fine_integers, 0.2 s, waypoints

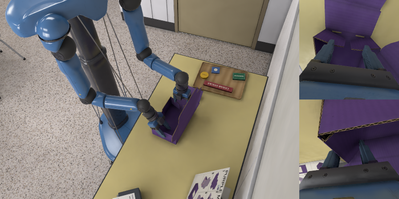R 479 -35 823, 56 11 -82, -19 98 0, 51. L 436 175 847, 1 -1 -100, 98 20 1, 75. Base. Camera 1016 -550 2189, -45 37 -81, 74 67 -11
47914,-3479,82284,-2500,25298,707,5070,43620,17508,84743,19747,24292,-33,7509,0,0,0

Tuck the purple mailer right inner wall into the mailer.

48052,-4136,81812,-2491,25359,735,4072,43543,17556,84164,19778,24317,-94,7539,11,13,2
